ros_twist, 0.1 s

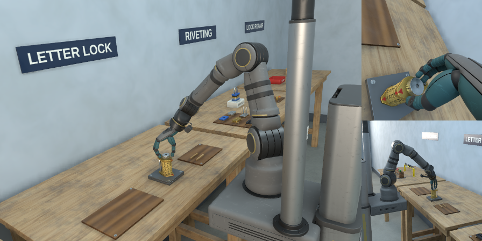R 461 5 101, 0 0 -100, 83 56 0, 36, tips 12 15 105, 20 64 105, 6 63 105. Base. Camera -214 835 595, 55 -77 -32, -83 -56 -7

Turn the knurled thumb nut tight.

twist: {linear: {x: 0.000, y: 0.000, z: 0.000}, angular: {x: 0.00, y: 0.00, z: 0.00}}
gripper: {position: 0.031}
thumb: {thumb_x: 0.005, thumb_y: 0.047, thumb_z: 0.000}
index: {index_x: 0.000, index_y: -0.041, index_z: 0.000}
middle: {middle_x: 0.000, middle_y: -0.040, middle_z: 0.000}
cmd_vel: {linear: {x: 0.000, y: 0.000}, angular: {z: 0.00}}
